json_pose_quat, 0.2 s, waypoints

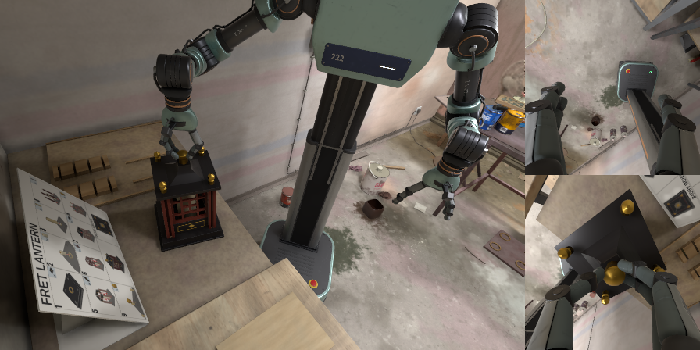R 413 -416 1144, -1 0 -100, 11 -99 0, 20, tips 0 -19 145, 12 15 145, -12 22 147. L 270 286 1055, 0 0 -100, 0 -100 0, 126, tips 0 75 145, 12 -74 147, -12 -74 147. Base. Camera 991 -88 1669, -73 -13 -67, -26 96 11
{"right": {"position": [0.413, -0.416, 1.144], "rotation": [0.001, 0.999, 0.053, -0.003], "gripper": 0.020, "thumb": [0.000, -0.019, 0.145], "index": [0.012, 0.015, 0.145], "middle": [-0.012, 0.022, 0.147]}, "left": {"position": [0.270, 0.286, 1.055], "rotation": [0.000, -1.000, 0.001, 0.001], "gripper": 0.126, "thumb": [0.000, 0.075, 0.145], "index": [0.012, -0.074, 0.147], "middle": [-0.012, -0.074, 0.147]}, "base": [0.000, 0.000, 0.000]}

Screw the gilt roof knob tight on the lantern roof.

{"right": {"position": [0.413, -0.416, 1.143], "rotation": [0.001, 0.999, 0.037, -0.003], "gripper": 0.005, "thumb": [0.000, -0.004, 0.139], "index": [0.012, 0.011, 0.144], "middle": [-0.012, 0.006, 0.142]}}
